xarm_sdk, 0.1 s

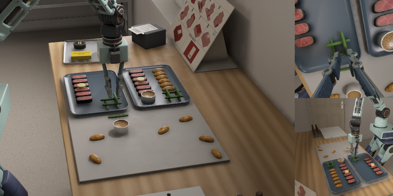R 421 302 76, 0 0 -100, 99 16 0, 18. Base. Camera 410 -1186 894, 7 87 -50, 100 -8 0
arm.set_servo_cartesian([420.5, 302.2, 75.6, -179.9, -0.2, 99.2])
arm.set_gripper_position(108)
base.move(0.0, 0.0, 0.0)

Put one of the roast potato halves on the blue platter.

arm.set_servo_cartesian([406.1, 253.8, 78.6, -179.9, -0.2, 100.2])
arm.set_gripper_position(355)
base.move(-0.2, 0.0, 0.0)
